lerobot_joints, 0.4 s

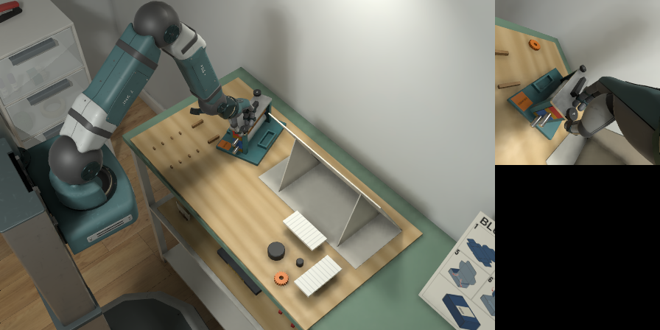R joints -13 48 117 -24 -20, 573 117 143, 11 -19 -98, 88 48 1, 33, tips 14 23 124, 20 70 126, 4 71 125. Torso joints 855. Base. Camera -62 -895 1467, 33 52 -78, 83 -56 -2
{"j1.pos": -12.5, "j2.pos": 47.5, "j3.pos": 116.8, "j4.pos": -23.5, "j5.pos": -20.1, "grip.pos": 34, "thumb_x.pos": 14.4, "thumb_y.pos": 23.0, "thumb_z.pos": 123.9, "index_x.pos": 20.1, "index_y.pos": 70.4, "index_z.pos": 125.6, "middle_x.pos": 3.6, "middle_y.pos": 70.6, "middle_z.pos": 124.9, "t1.pos": 854.7, "forward.pos": 0.0, "left.pos": 0.0, "turn_left.pos": 0.0}

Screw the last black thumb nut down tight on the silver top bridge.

{"j1.pos": -12.7, "j2.pos": 47.8, "j3.pos": 116.8, "j4.pos": -23.5, "j5.pos": -20.3, "grip.pos": 25, "thumb_x.pos": 15.4, "thumb_y.pos": 27.0, "thumb_z.pos": 124.9, "index_x.pos": 21.2, "index_y.pos": 64.6, "index_z.pos": 125.7, "middle_x.pos": 3.6, "middle_y.pos": 66.6, "middle_z.pos": 125.9, "t1.pos": 854.4, "forward.pos": 0.0, "left.pos": 0.0, "turn_left.pos": 0.0}
